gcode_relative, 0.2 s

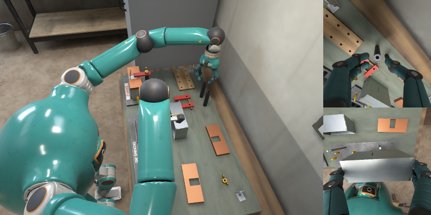R 375 -66 251, 1 1 -100, 8 -100 -1, 126, tips 0 -80 142, 12 80 142, -12 80 142. L 649 307 139, 0 -1 -100, 71 -70 0, 35, tips 0 26 145, 12 -25 146, -12 -25 146. Base. Camera 350 -397 854, 8 61 -79, 99 -11 1

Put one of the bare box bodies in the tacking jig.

T1 G91 G1 X-15.8 Y-7.4 Z-43.7 A0.5 B0.0 C0.5 S126.1
T2 G91 G1 X0.0 Y0.0 Z0.0 A0.0 B0.0 C0.0 S34.8
